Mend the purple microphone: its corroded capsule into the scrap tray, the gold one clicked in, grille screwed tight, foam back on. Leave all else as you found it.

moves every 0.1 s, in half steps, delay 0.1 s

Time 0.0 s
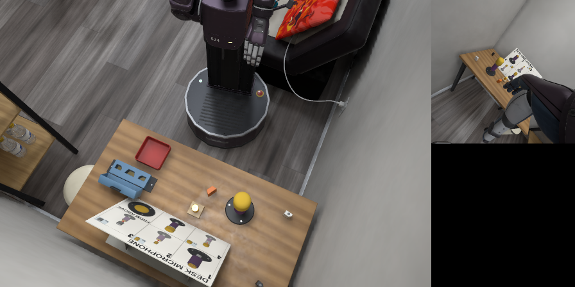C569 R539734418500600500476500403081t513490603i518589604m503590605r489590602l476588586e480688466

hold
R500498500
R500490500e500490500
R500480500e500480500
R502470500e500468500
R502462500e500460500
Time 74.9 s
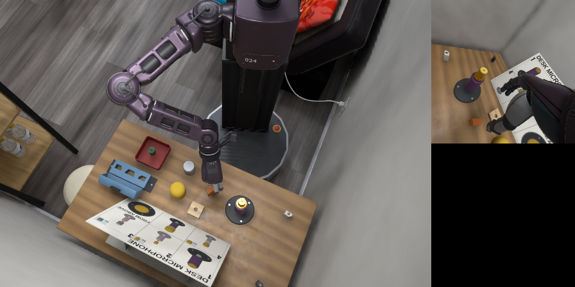C569 R502775324500600505505505400062t513502605i520576606m505576605r491534556l482533550e441704366

R415524568519616495500e487474511
R421552561518614491500e493494509
R431578553515608490500e495518509
R449594539512584491500e500538504
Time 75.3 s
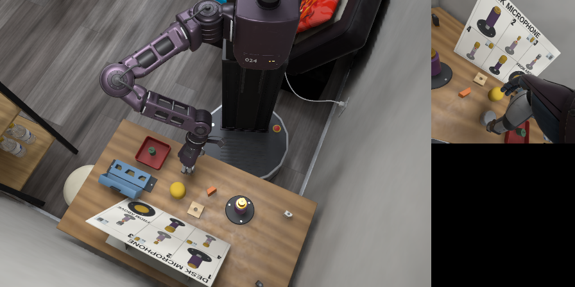C569 R485780339514598514434519427062t513502605i520576606m505576605r491534556l482533550e438701371

R469594525506556493500e509546496
R488580513503530497500e510542494
R496560506e509536496
R501538502e506528500
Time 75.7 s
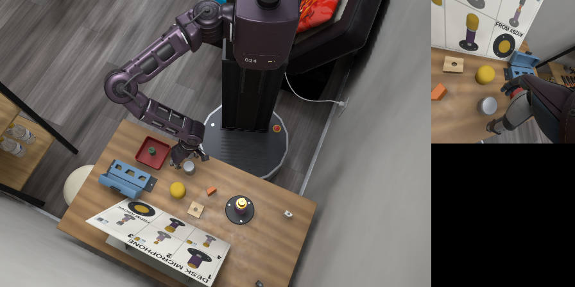C569 R477798344525596510411527464062t513502605i520576606m505576605r491534556l482533550e439709370

R501524502e503522503
R501512502
hold
hold
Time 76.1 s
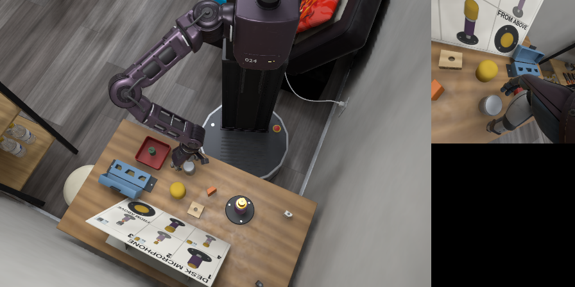C569 R477804345525596510410527465062t513502605i520576606m505576605r491534556l482533550e440714370

R503500501
R501514502
R498530501
R498540501
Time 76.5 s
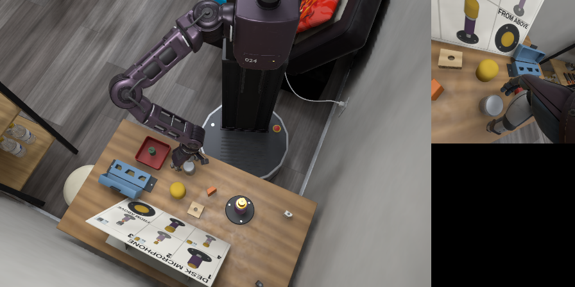C569 R477807345525596510410527465062t513502605i520576606m505576605r491534556l482533550e440715370

R501542502
R501534502
R501526502
R503514501
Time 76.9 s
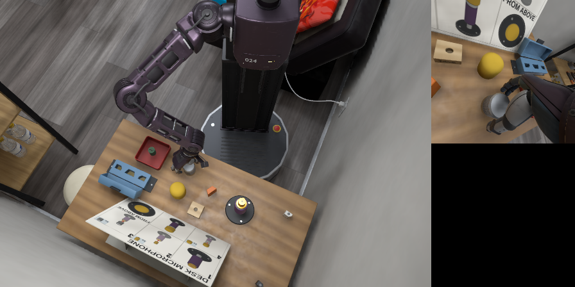C569 R477814345525596510410527465062t513502605i520576606m505576605r491534556l482533550e442719370

R502504499
hold
hold
Rt500505500i500495500m500494501
Rt500511500i500489500m500488501
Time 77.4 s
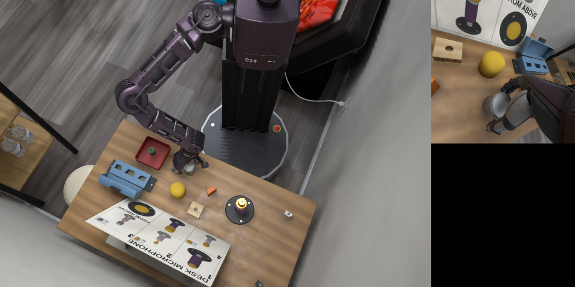C569 R477816345525596510410527465062t513502605i520576606m505576605r491534556l482533550e443721369

Rt500511500i500489500m500488500
Rt500511500i500490500m500495500
Rt500499500i500499500
Rt500505500i500497500m500496499r500500499
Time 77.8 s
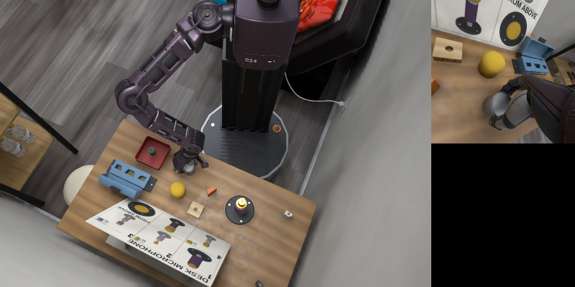C569 R477816345525596510410527465044t512510605i520566606m505567606r491534556l482533550e443721369

Rt501513498i499494499m500492498r500500497l501501498
Rt501519497i499491498m500490497
R503496501
R503474501t501518497i499489498m500488497r500500498l500500498
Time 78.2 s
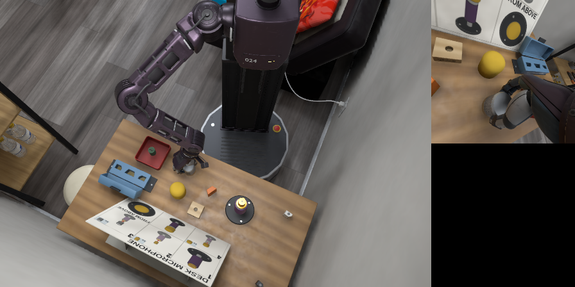C569 R477816345525596510410527465041t513512604i520566605m505566605r491534553l482533548e443721369

R502446499r500500498
R504412499r500500498l500500498
R509388496r500500498l500500498e473434513
R515374490500494500500e481428507
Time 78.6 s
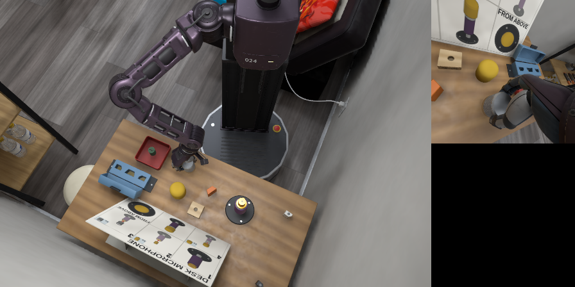C569 R477803344525596510410527465041t513512604i520565605m506565605r491534551l482533546e440715371

R525372482500484500500m499489498r500501498l500501498e492416497
R540378469501458502500
R555392459499432503500e512422482
R572420444499406503500m500489497r500501498l500501499
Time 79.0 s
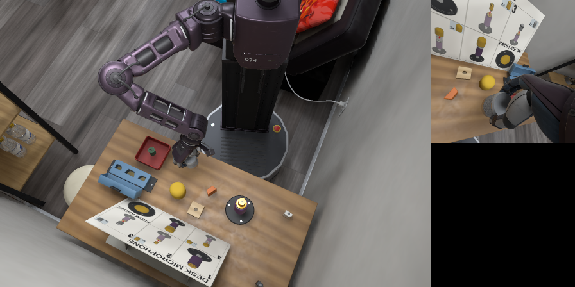C569 R482778340522597514419526448040t513512604i520565605m505565606r491535549l482534544e437699371

R586448434499392503500
R594474429498386501500
R596492428496384500500
R599498425496384500500
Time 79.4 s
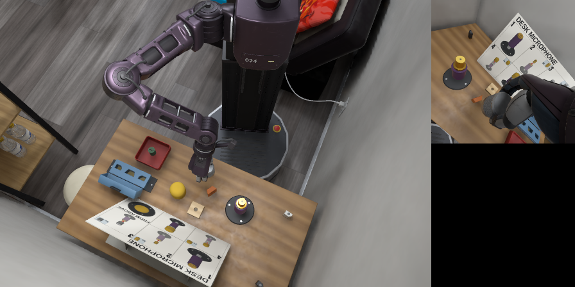C569 R499769327506597524475525406040t513512605i520565605m505565606r492535547l481535543e445690363

R601500424496390500500
R596498428497414497500
R588500433497440497500
R566506450497468497500
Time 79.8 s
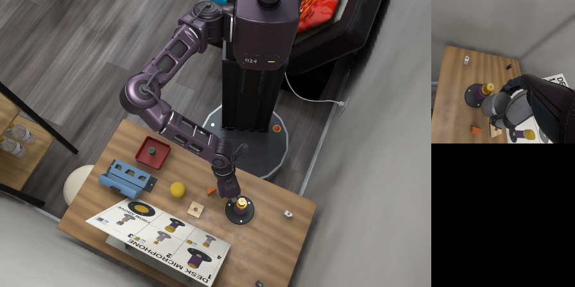C569 R517769312490597521541523412040t513512605i520565605m505565606r492535547l481535543e458688353

R547514467499484498500
R526520483
R512518493
hold
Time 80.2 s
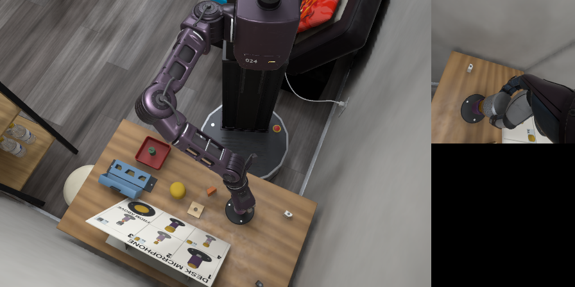C569 R526772305488597520551523417040t513512605i520565605m505565606r492535547l481535543e468691347

R503504501
hold
hold
hold
R500512500
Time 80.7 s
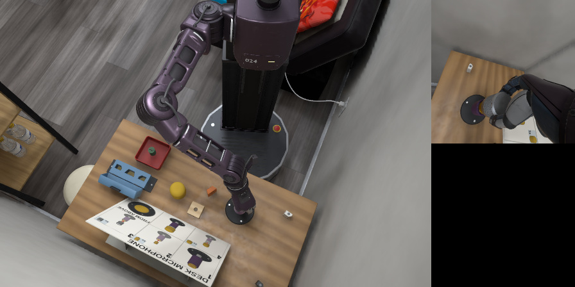C569 R526773305489597519550523417040t513512605i520565605m505565606r492535547l481535543e468692347

R499524498
R500534500
R502536499498500501500
R503532503
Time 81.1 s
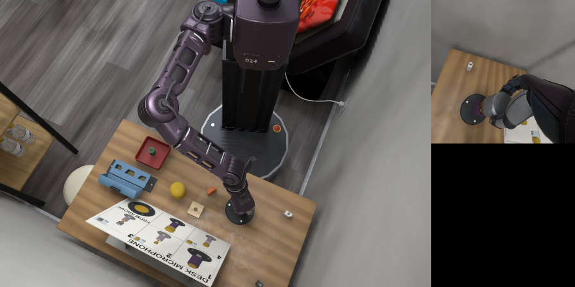C569 R525777305489597520550523417040t513512605i520565605m505565606r492535547l481535543e469695346

R503522501
hold
R503502501
Rt500518497r500501499
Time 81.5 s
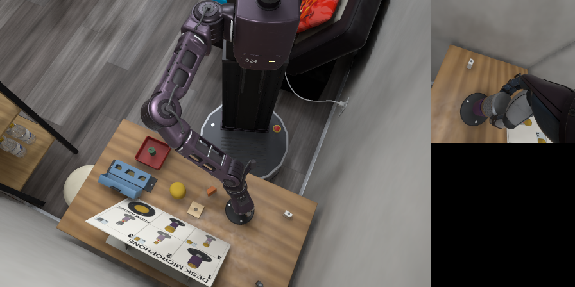C569 R525782305488597519550522416040t513512605i520565605m505565606r492535547l481535543e470699346

hold
hold
R503500503
hold
R503504503
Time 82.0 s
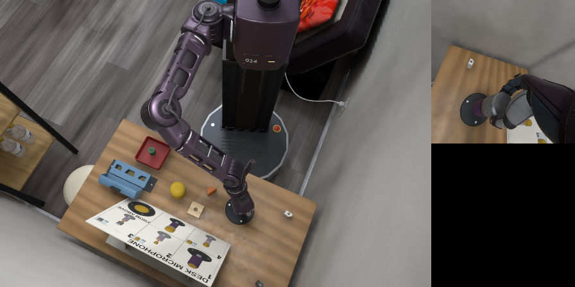C569 R526782305488598519550522416040t512512604i520565605m505565606r492536547l481535543e470699346

R501508502
R501510502
R503512501
R503512501
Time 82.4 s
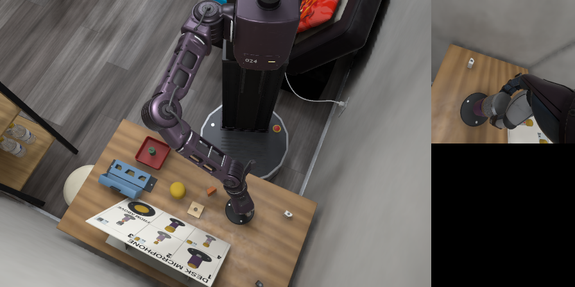C569 R526784305488597519550522416040t512512604i520565605m505565606r492536547l481535543e470700346

R503508501
hold
hold
R500500500500508500500
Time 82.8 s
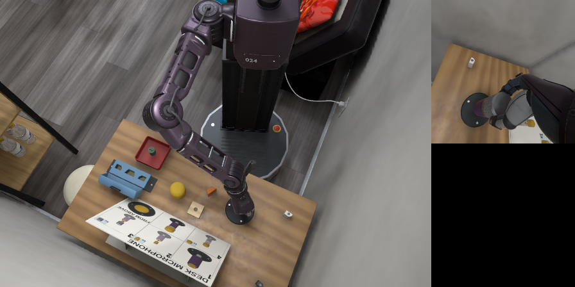C569 R526785305489598519550522416040t513511604i520564605m505564605r492536547l481535543e471701345

R500498500500518500500
R498500501500532500500
R498500501501544502500e507502497
R496500501501564502500
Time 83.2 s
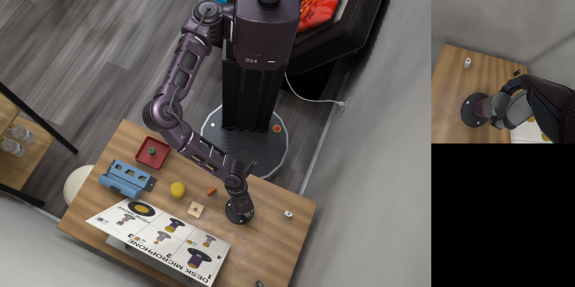C569 R526785305491598520540522411040t512511604i520564605m505564605r492536547l481535543e470701346

R496500501500582500500
R494500502500602500500
R493500505500616500500
R494500507501622502500e552500484
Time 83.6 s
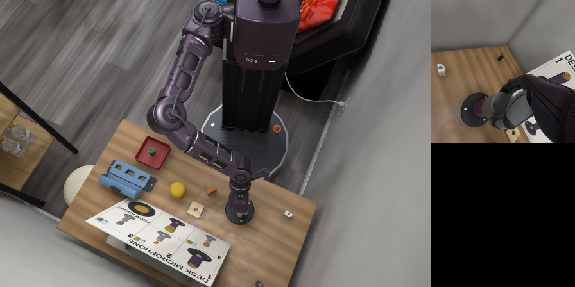C569 R525785305503597522488522403040t512511604i521564605m505564605r492536547l481535543e473704345

R497500508501624502500e569480479
R497500508501624502500e573474482
R497500510500624500500e566486487
R500500511500624500500e565490490
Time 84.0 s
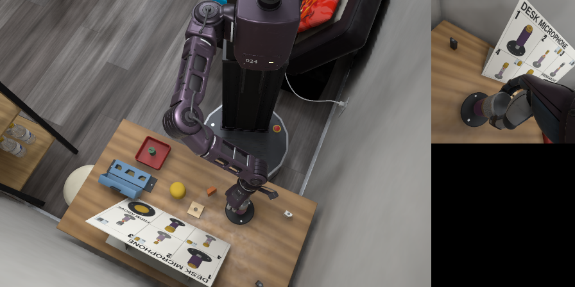C569 R525785305519597512419522447040t513511604i521564605m505564605r492536547l481535543e485702341

R502500510500624500500e550502496
R504498509500624500500e536514499
R504500509500624500500e532518498
R506500509500624500500e524510501
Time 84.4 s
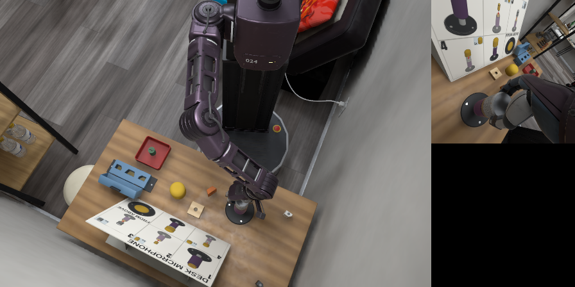C569 R525785306521598493407522528040t513511605i521564605m505564605r492536547l481535543e496702340

R507498508499624498500i498492499m501491498e513510499
R509498505499624498500
R509500505499622498500
R508500503499622498500
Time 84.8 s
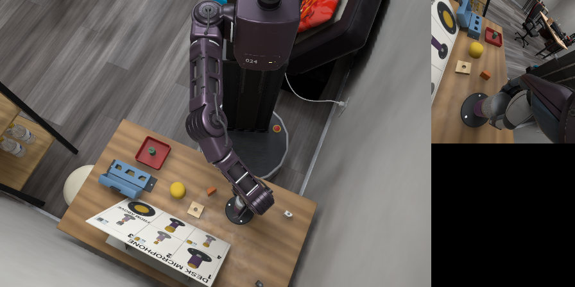C569 R526785306508598479462522590041t513511604i520564605m506564605r492536547l481535543e498705340

R509498501500624500500
R508500499500626500500
R507500497498624501500e432502512
R507498495497624499500e429496511
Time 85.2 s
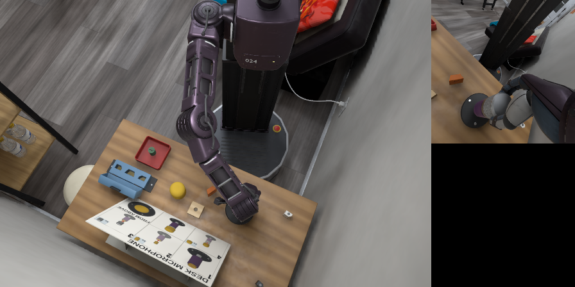C569 R526785306489598481545522587040t512511604i520564605m506564605r492536547l481535543e491706341

R505498496497616499500e434486513
R504498499498576501500
Rt502520497
R503498501500506500500
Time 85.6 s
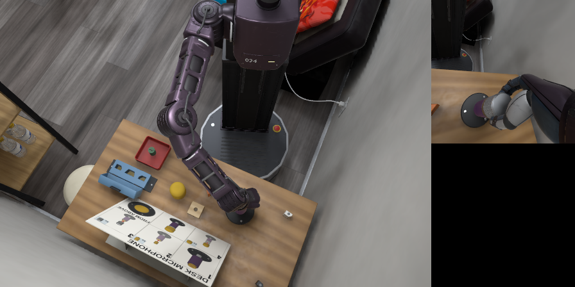C569 R526785306479598493592522533040t511511604i520564605m506564605r492536547l481535543e479704343

R503498501
hold
Rt501510499i499496500m500495499
R501500502t500499500i500499500m500499500
R499500503499496503500t500498500i500502500m500502500
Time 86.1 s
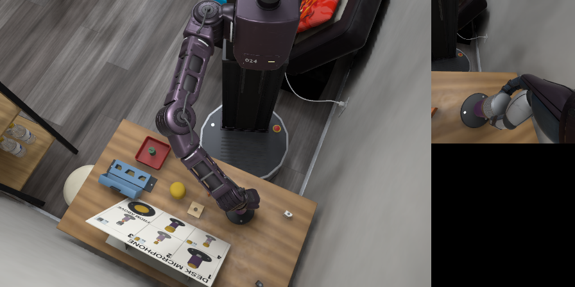C569 R526785306480598493593521531041t512511605i520564605m506564606r492536547l481535543e479704343

R499500503499492503500t500496500i500504500m500504500
R499498503498478501500t500496500i500507500m500507500r500500501l500500501
R500498504500456500500t500498500i500506500m500506500r500497503l501498504
R500498504500428500500i500503500m499503500r500499504l500499503
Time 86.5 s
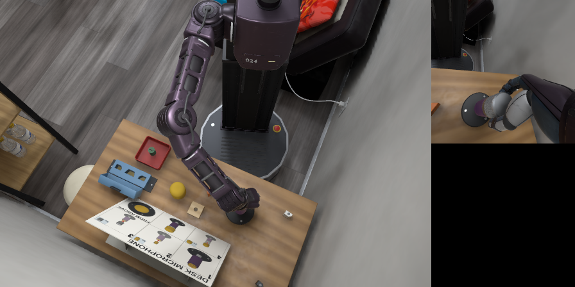C569 R526785306480598490588522541051t512506605i520570606m506570606r492536547l481535543e479705343

R500500506500402500500t501501500r500497504l501498504
R502500506498386501500r500500505l500500503
R500500504498382501500
R497498503501380502500l500500501e558498494
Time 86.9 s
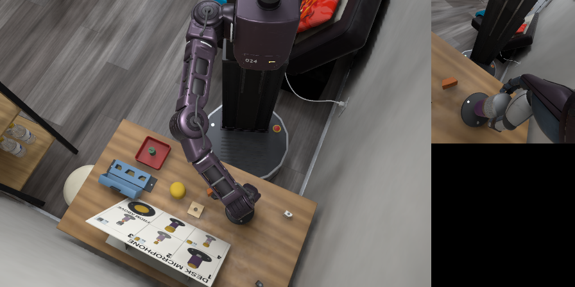C569 R526785306491597479542522588052t513507605i520571605m505572606r492534553l482533548e487708341

R496498501501380502500r500500502l500500501e558478494
R498498501499380503500
R497498499498380501500e533468496
R497498499500380500500
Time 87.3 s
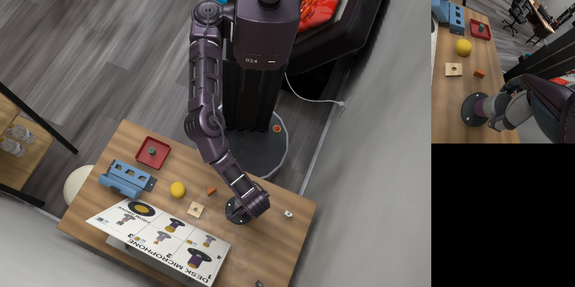C569 R526785306509597480462522590052t513507605i520571605m505572606r492534555l482533549e497706340

R497498499500382500500l501499501
R499500498500380500500
R499498498498382501500
R499498498498382501500
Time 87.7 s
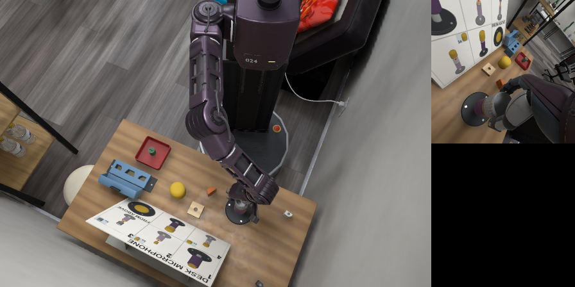C569 R525785306522597493408523531052t513507605i520571605m505572606r492534555l482533550e499700340

R501498497500382500500e460484503
R504500499500382500500e441508504
R504500499500380500500
R503498497500380500500e429514511
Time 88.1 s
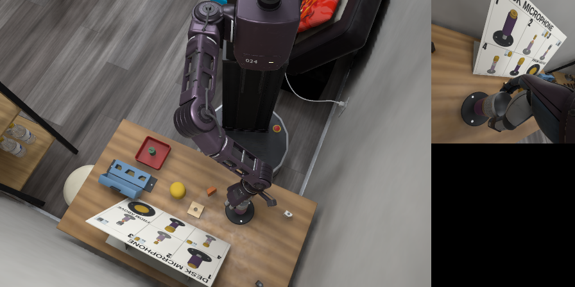C569 R525785305519597512415523452052t513507605i520571605m505572606r492534555l482533550e492697340

R506498498500380500500e430516512
R506498500499382498500
R506498500499380498500e448498514
R505500502499380498500e451506517
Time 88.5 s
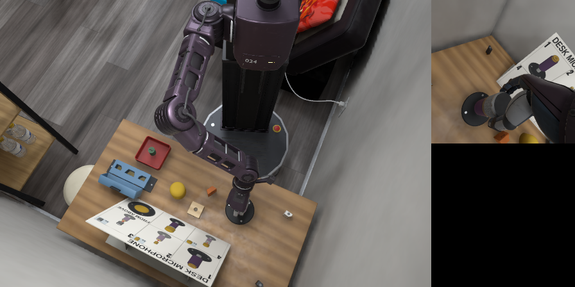C569 R526785305504597522480523405052t513507605i520571605m505572606r492534555l482533550e479698342

R506500504499382498500e460506513
R505498502499408498500
R504498499499452498500
hold
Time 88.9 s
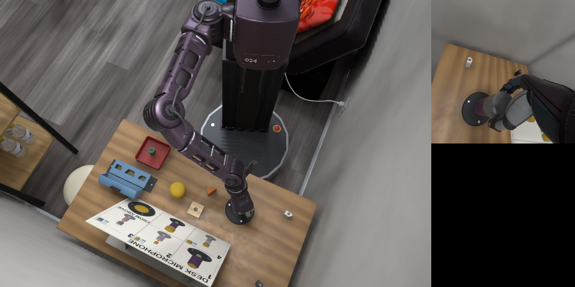C569 R526785305489597519548522415052t513507605i520571605m505572606r492534555l482533550e472699345

hold
hold
Rt500505500i500495500m500495500
R501500504e494512502
R501500504501502502500i500495500m500495500e493516503
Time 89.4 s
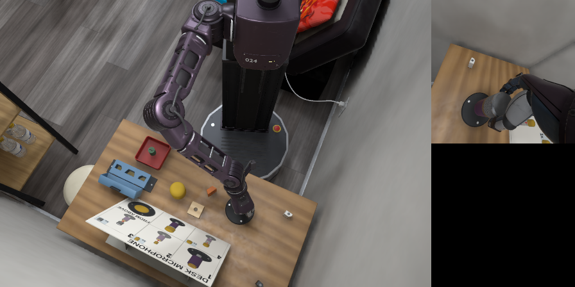C569 R526785305489597519550522416050t513508605i520571606m505571606r492534555l482533550e472698345

R501500504501506502500t500499500i500495500m500494500e493518503
R501498502498514501500t500503500i499498500m500498499
R501498502498528501500t500510499i499495499m500495498r500500498l500501498
R499498503500556500500t501518498i499492499m500492498l500500498
